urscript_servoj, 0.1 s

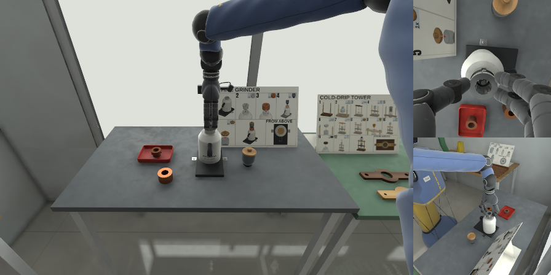R joints 128 29 -129 92 -71 32 -18, 834 -234 196, -1 1 -100, -97 26 1, 37, tips 0 -30 176, 15 28 177, -15 30 177. Torso joints 508. Base. Camera 143 -29 584, 81 -22 -54, -27 -96 0
servoj([2.2292, 0.5132, -2.2428, 1.6057, -1.2412, 0.5590, -0.3203])
rq_move(193)
set_thumb([0.000, -0.030, 0.176])
set_index([0.015, 0.028, 0.177])
set_middle([-0.015, 0.030, 0.177])
set_torso([0.508])
set_base([0.000, 0.000, 0.0000])

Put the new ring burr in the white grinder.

servoj([2.2266, 0.5155, -2.2418, 1.6095, -1.2393, 0.5552, -0.3173])
rq_move(218)
set_thumb([0.000, -0.017, 0.172])
set_index([0.015, 0.019, 0.175])
set_middle([-0.015, 0.020, 0.175])
set_base([0.000, 0.000, -0.0001])
